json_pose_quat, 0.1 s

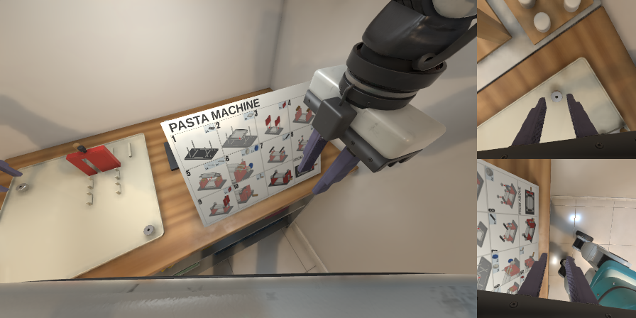R 300 -140 231, 0 0 -100, -95 -32 0, 37. L 403 682 59, 0 0 -100, 100 -1 0, 41. Base. Camera 144 -1 491, 61 -1 -80, -2 -100 0
{"right": {"position": [0.300, -0.140, 0.231], "rotation": [0.001, -0.811, 0.585, -0.001], "gripper": 0.037}, "left": {"position": [0.403, 0.682, 0.059], "rotation": [0.001, 0.710, 0.704, 0.000], "gripper": 0.041}, "base": [0.000, 0.000, 0.000]}

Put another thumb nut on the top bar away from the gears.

{"right": {"position": [0.300, -0.140, 0.230]}, "left": {"position": [0.403, 0.683, 0.036], "rotation": [0.002, 0.711, 0.704, 0.000]}}
